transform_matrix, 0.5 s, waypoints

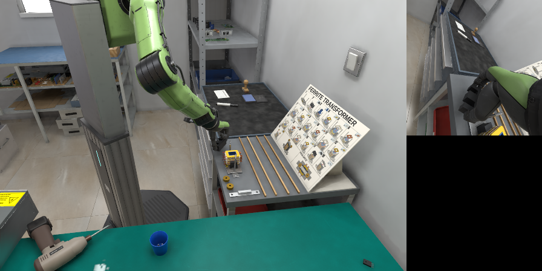R 228 -379 902, 10 -10 -99, 96 27 7, 59, tips 15 9 124, 24 84 125, 6 84 125, -10 35 64. Base. Camera -424 -1002 1519, 56 63 -54, 74 -67 -1
matrix: -0.264 0.959 0.100 0.228 0.957 0.274 -0.100 -0.379 -0.123 0.069 -0.990 0.902; gripper: 0.059; thumb: 0.015 0.009 0.124; index: 0.024 0.084 0.125; middle: 0.006 0.084 0.125; ring: -0.010 0.035 0.064
base: 0.000 0.000 0.000

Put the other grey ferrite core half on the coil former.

matrix: -0.464 0.849 0.253 0.234 0.847 0.509 -0.154 -0.373 -0.259 0.143 -0.955 0.904; gripper: 0.044; thumb: 0.017 0.036 0.120; index: 0.023 0.069 0.124; middle: 0.006 0.070 0.123
